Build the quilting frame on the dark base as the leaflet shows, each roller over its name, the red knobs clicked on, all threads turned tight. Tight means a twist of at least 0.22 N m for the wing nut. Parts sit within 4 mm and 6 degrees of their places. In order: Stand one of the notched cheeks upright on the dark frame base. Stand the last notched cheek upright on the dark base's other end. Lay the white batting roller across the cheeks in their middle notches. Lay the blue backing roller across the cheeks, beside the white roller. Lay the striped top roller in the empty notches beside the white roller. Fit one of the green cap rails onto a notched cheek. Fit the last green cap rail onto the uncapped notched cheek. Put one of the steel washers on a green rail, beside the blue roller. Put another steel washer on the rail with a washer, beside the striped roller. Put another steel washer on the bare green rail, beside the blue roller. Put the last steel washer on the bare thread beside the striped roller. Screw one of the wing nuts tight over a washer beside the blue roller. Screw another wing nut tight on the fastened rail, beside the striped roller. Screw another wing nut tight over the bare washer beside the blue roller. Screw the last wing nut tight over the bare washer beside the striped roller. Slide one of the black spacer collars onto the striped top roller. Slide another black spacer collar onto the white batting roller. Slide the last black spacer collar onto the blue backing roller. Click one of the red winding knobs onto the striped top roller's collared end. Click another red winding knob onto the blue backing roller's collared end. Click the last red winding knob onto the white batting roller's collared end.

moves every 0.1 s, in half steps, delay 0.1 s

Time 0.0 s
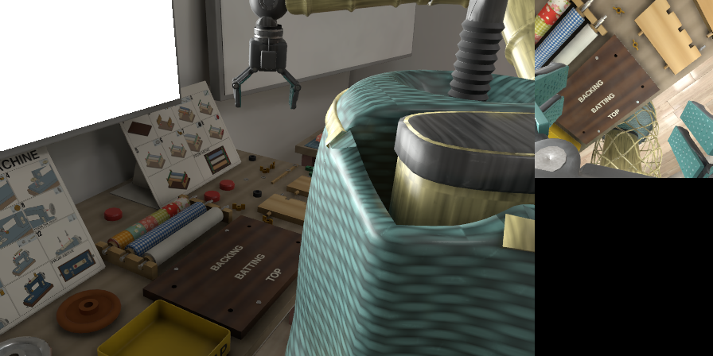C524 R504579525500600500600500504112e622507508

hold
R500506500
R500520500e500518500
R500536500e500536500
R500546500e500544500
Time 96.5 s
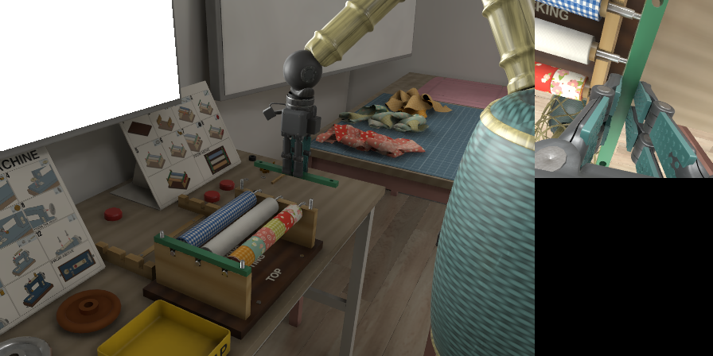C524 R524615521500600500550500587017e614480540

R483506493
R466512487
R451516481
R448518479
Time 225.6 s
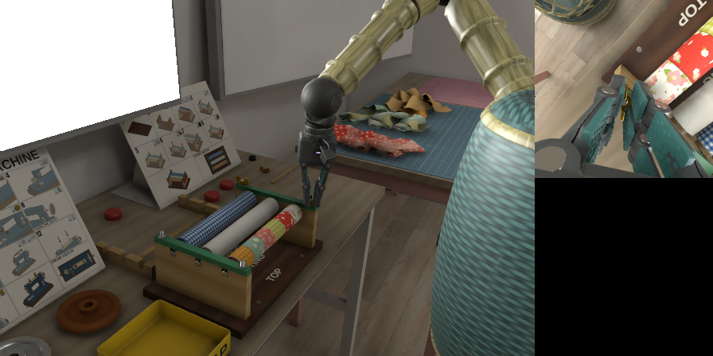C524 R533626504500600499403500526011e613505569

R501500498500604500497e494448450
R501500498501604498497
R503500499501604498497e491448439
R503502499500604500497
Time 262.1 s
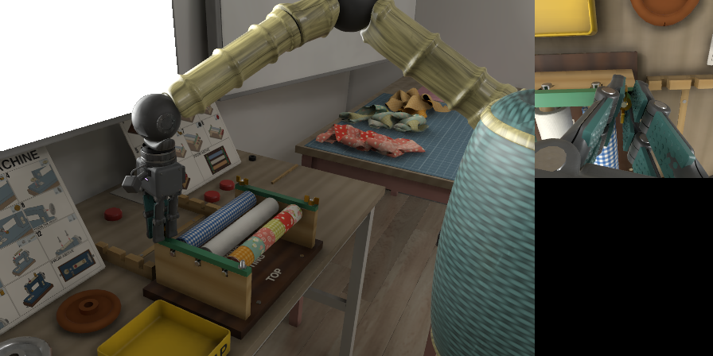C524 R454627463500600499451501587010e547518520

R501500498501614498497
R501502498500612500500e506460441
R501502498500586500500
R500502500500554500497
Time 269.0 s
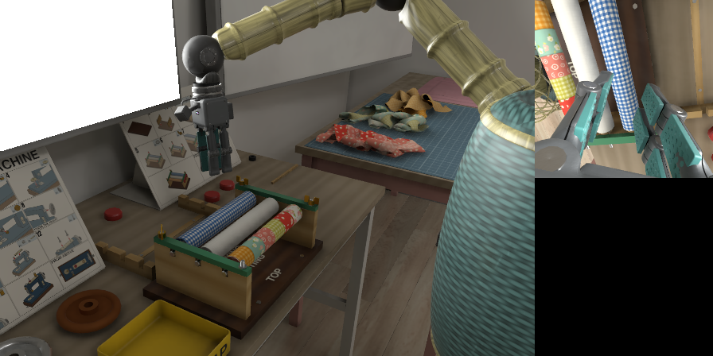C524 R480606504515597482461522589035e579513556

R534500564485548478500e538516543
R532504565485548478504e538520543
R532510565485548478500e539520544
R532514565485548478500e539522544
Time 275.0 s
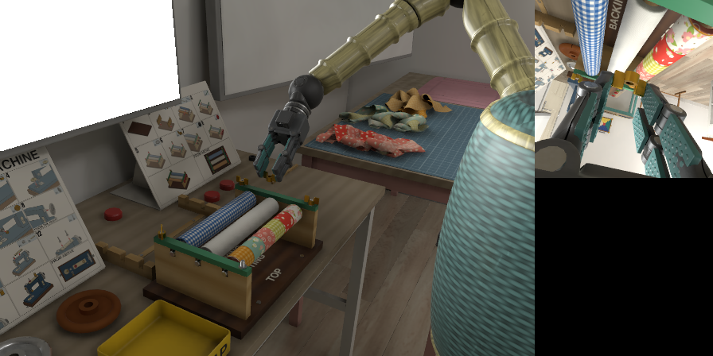C524 R507609502463557427589499455034e624510576

R480494384499496502500e435494473
R480496384499494502500e430498473
R480496384e428500469
R480496384497496501500
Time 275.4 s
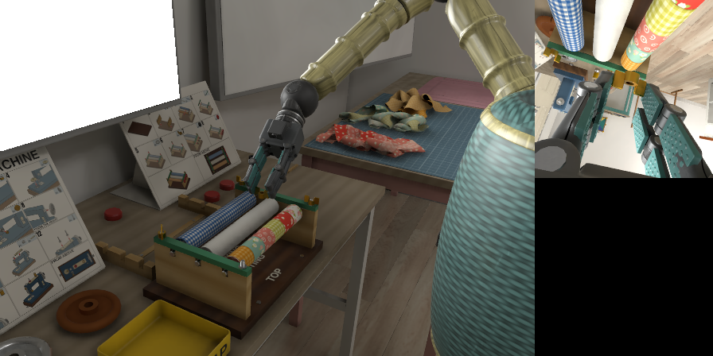C524 R502607473466558426591500459034e605506567

R481498382497496501500
R479504386499494502500
R479514388499494502500
R480526400497494501500
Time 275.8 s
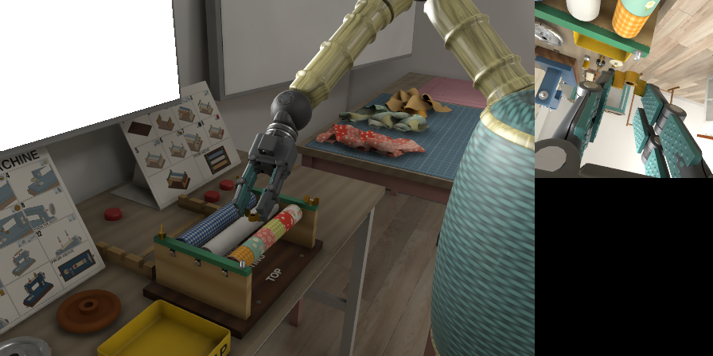C524 R498608448469558424593500462034e587507557

R483532418497494501500
R487530446499496502500
R492524465500498500500
R497514485
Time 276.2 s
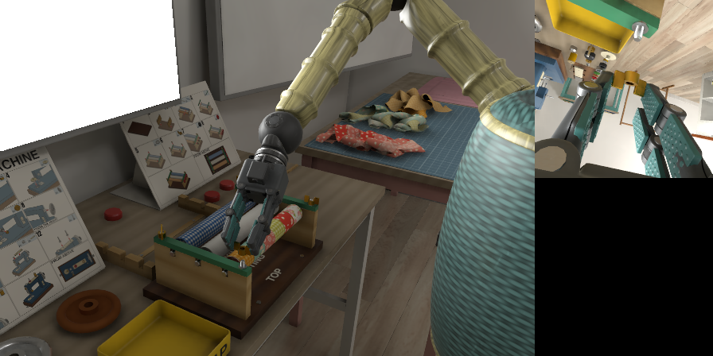C524 R495614432472557423594500466034e574513552

hold
R499500502
hold
hold
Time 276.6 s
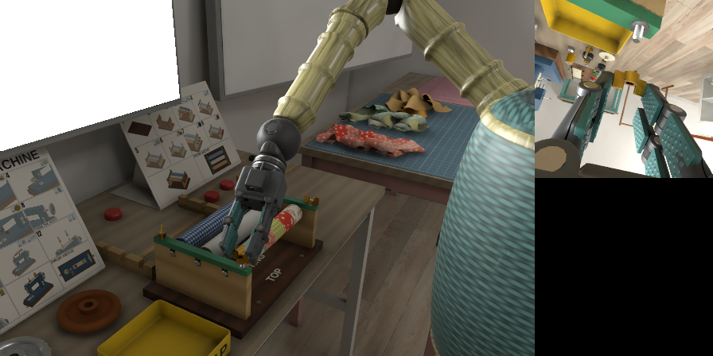C524 R494615431472557423594500466034e573514552

hold
R503504518
R505508535
R504512537
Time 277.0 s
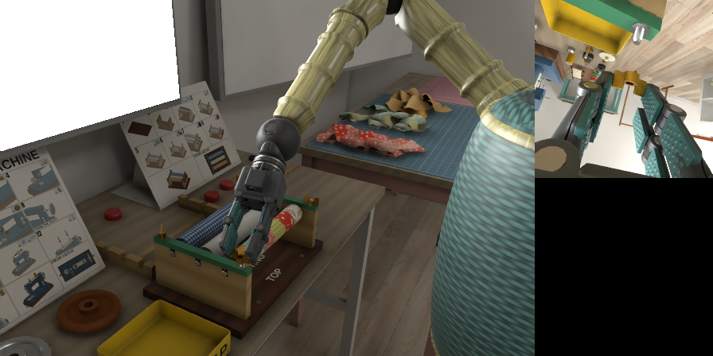C524 R495616433472557423594500466034e575515554

R503514527
R502510513
hold
R502502501
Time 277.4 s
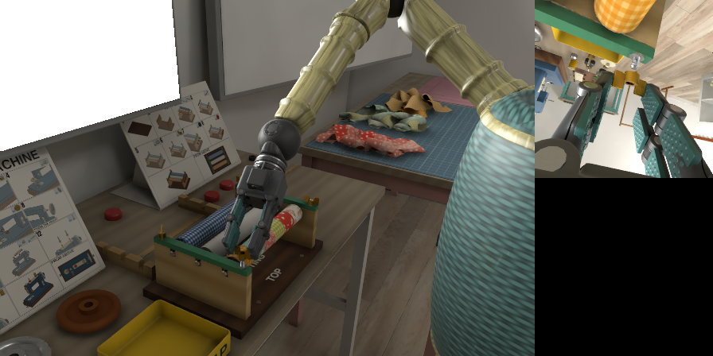C524 R495618438472557423594499466034e576516557

R500500500
R500500500
R500504500
R501508498
R498508499
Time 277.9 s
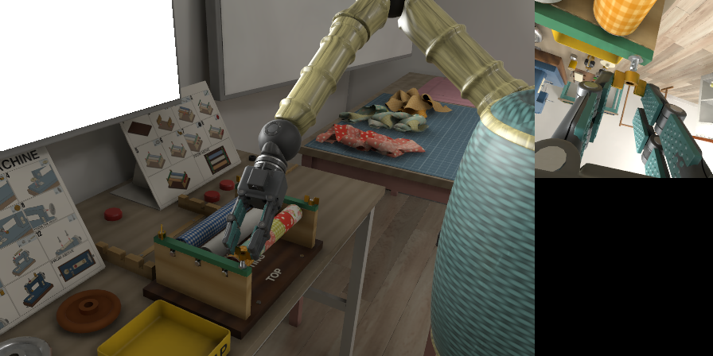C524 R495619439472557423594500466034e576517557

R498508499
R500510500
R500510500
R500508500
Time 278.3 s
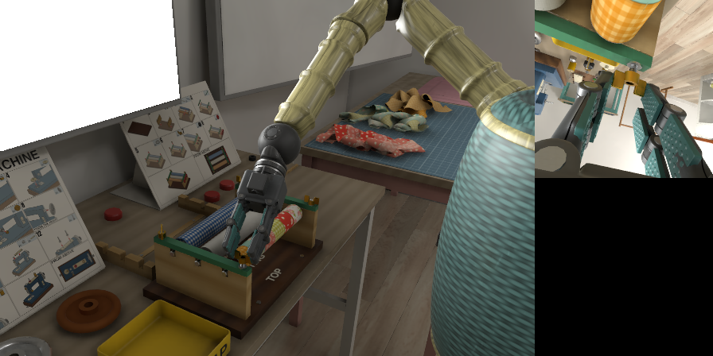C524 R495621439472557423594500466034e575519557

R500508500
hold
R500500500
hold
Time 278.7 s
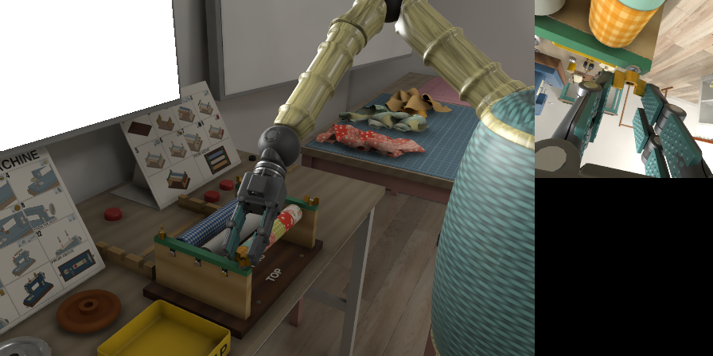C524 R495622439472557423594500466034e575519558

hold
hold
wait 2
R500500500500500500513
hold
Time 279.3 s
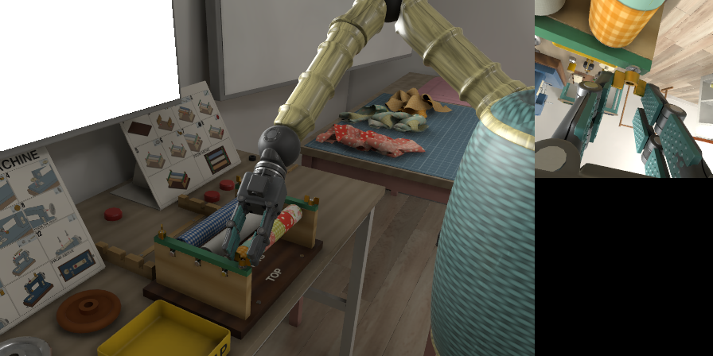C524 R495622439472557423594500466034e575519558

hold
hold
hold
R501486498
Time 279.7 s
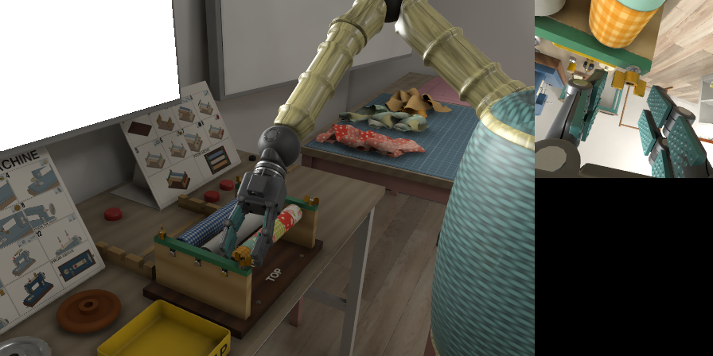C524 R495622439472557423594500466048e575519558

R501470498501498503500
R501468498506488510500
R500480500512472519500
R500492500516462523500
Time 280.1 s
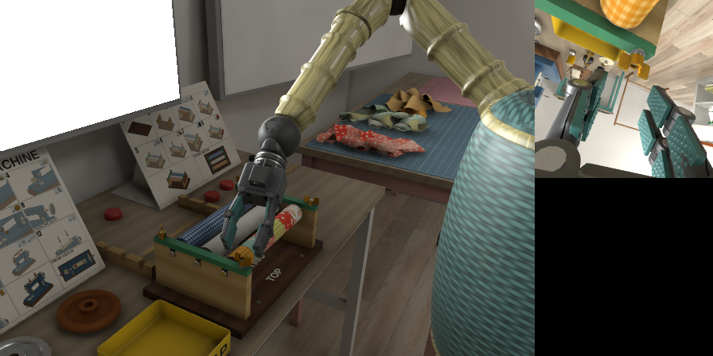C524 R496616439476559423597508476047e577513554

R500496500519460527500
R501500498520458530500
R501500498520456530496
R500500500520456530500
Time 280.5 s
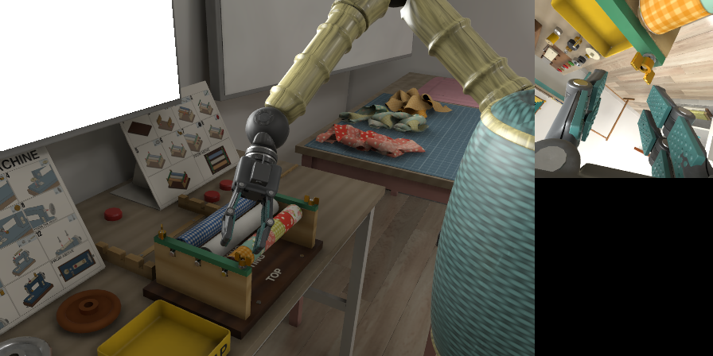C524 R496616439487566426595531510044e575509548

R500500500521458528500
R501500498521458528500
R501500498518458529500
R500500500518456529500
